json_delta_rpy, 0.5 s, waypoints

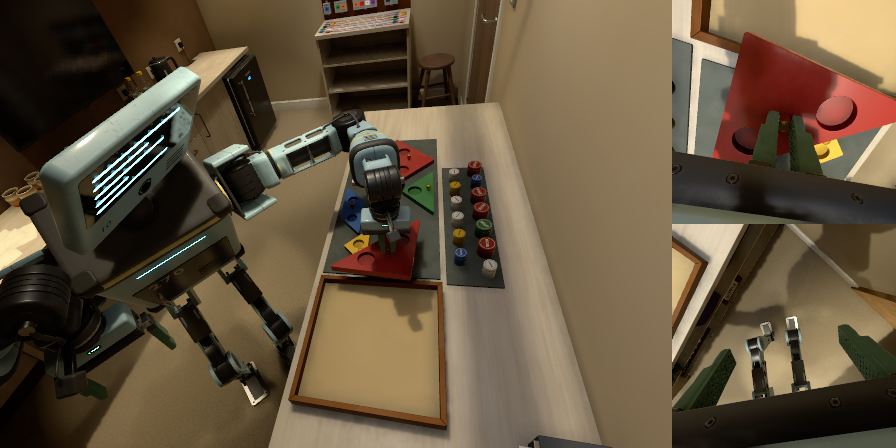R 413 -128 274, 0 0 -100, 0 -100 0, 110. L 446 427 119, 0 0 -100, -71 -70 0, 13. Base. Camera 850 71 767, -62 35 -70, 62 76 -17

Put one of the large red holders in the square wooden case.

{"right": {"position": {"x": -0.1, "y": 0.0, "z": 0.0}, "rotation": {"roll": 0.1, "pitch": 0.0, "yaw": 0.0}}, "left": {"position": {"x": 45.9, "y": -91.2, "z": -10.6}, "rotation": {"roll": -0.3, "pitch": 0.2, "yaw": -35.1}, "grip": 0.00}, "base": {"forward": -0.1, "left": 0.1, "turn_left": 0.0}}
